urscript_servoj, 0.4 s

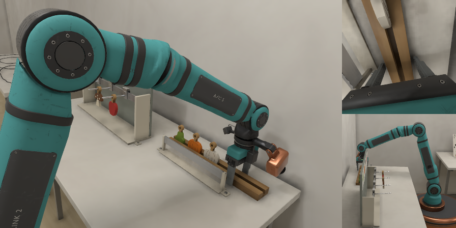R joints 27 14 101 0 64 82, 694 -316 779, 0 0 -100, 95 -33 0, 76. Camera -36 -448 1271, 81 45 -38, 50 -86 7
servoj([0.4639, 0.2516, 1.7711, 0.0038, 1.1154, 1.4376])
rq_move(79)

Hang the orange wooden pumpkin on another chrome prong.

servoj([0.4561, 0.2257, 1.7311, -0.0053, 1.1731, 1.4406])
